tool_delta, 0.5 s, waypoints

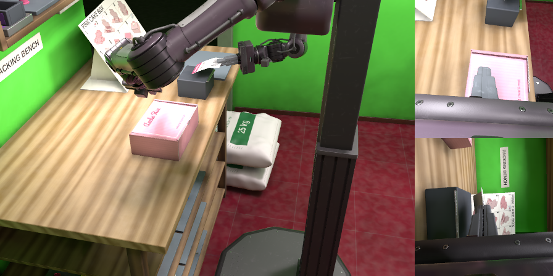R 34 746 1543, -98 11 -17, -11 -99 -1, 0. L -185 715 1286, 17 71 68, 97 0 -23, 0. Base. Camera 1710, -1 57 82, 100 2 0

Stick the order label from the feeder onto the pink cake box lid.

R515515501500500500500 L500500500500500500500 B500500500
